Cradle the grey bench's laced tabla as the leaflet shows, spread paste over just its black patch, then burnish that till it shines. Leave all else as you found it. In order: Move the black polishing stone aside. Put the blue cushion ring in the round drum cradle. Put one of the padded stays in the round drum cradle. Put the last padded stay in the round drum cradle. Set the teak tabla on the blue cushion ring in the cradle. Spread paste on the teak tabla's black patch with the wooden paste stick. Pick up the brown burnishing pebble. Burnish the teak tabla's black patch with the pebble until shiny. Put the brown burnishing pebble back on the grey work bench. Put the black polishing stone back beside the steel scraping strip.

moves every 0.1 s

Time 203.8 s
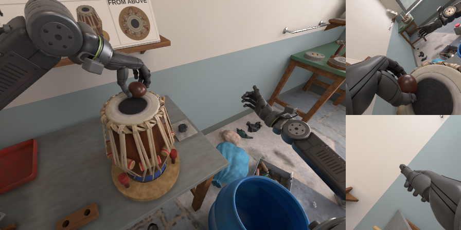C542 R566587368409500541541500591000t554580567i519568588m504570593r489566589l473557576e613594257 L474553336509599509430513430042t513489604i518434605m504433605r489438602l477439592e398548281 E486543

L459502458501500499500
L453502454500500499500
L477502478
L509502508
L535502533
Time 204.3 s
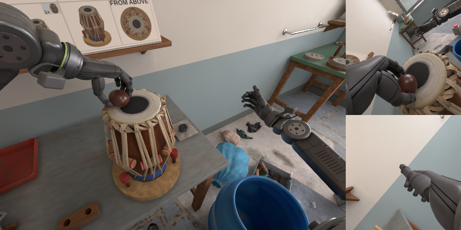C542 R567586369409500541541500591000t554580567i519568588m504570593r489566589l473557576e614594258 L467553328510599510430514430042t513489604i518434605m504433605r489438602l477439592e389551273 E486543

L543503541t501466490m500513496r501503500
L525503522
L498503496
L472502472
L460502461
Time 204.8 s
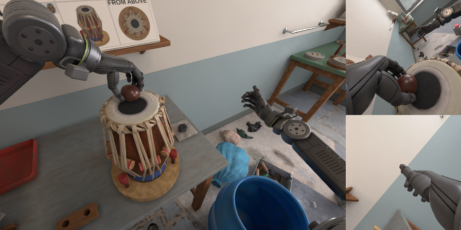C542 R566586368409500541541500591000t554580567i519568588m504570593r489566589l473557576e613594257 L469553331510599510430514430042t513489604i518434605m503433605r490438602l477439592e394550278 E486543

L471503471
L492503491
L518502517
L534502533
L531502529
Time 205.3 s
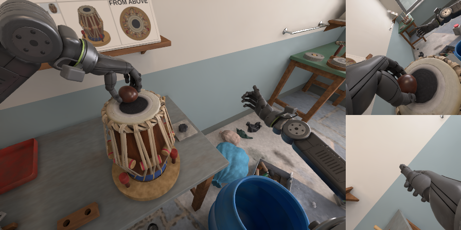C542 R566586369409500541541500591000t554580567i519568588m504570593r489566589l473557576e614594257 L472553333510599509430514430042t513489604i517434605m503433605r490438602l477439592e394551277 E486543

L516503514
L489503488
L470503470
L465503465
L473503473t501467491
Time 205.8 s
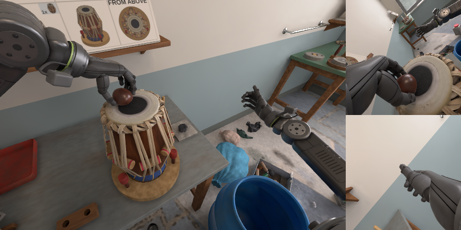C542 R566586368409500541541500591000t554580567i519568588m504570593r489566589l473557576e614594257 L467553328510599510430515430042t513489604i517434605m503433605r490437602l477439592e390552274 E486543

L498502498
L523502523
L538503537
L537502534
L510502507
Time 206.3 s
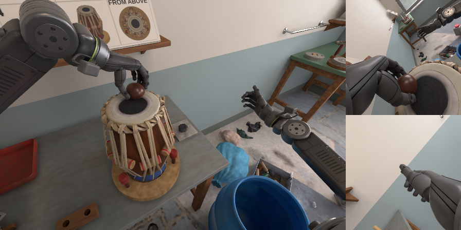C542 R566586368409500541541500591000t554580567i519568588m504570593r489566589l473557576e614594257 L475553336510599509430513430042t512489604i517435605m503434605r490438602l477439592e398550281 E486543

L479502478
L457502458
L454503455
L480502479
L512502510
